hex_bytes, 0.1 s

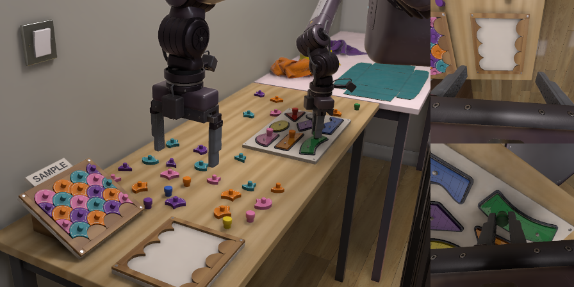R 315 567 1388, 0 100 0, 13 0 -99, 18. L -48 373 814, 0 100 0, 84 0 -54, 110. Base. Camera 609, 1 40 92, 100 -1 0

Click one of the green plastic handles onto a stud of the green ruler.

80080281C800800800FFF800800800800800800000800800800
